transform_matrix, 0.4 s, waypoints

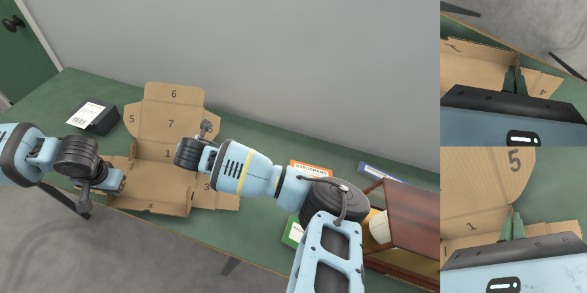R 532 -165 919, 57 -5 -82, -9 -100 0, 2. L 388 80 907, 5 0 -100, 10 100 1, 2. Base. Camera 138 -201 1500, 59 -4 -80, 2 -100 6
right matrix: 0.820 -0.087 0.566 0.532 -0.073 -0.996 -0.048 -0.165 0.568 -0.003 -0.823 0.919; gripper: 0.002
left matrix: -0.994 0.099 0.046 0.388 0.099 0.995 0.001 0.080 -0.046 0.006 -0.999 0.907; gripper: 0.002
base: 0.000 0.000 0.000

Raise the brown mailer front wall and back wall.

right matrix: 0.602 -0.073 0.795 0.512 -0.046 -0.997 -0.057 -0.162 0.797 -0.002 -0.604 0.921; gripper: 0.000
left matrix: -0.957 0.088 -0.277 0.402 0.082 0.996 0.032 0.078 0.279 0.008 -0.960 0.907; gripper: 0.000
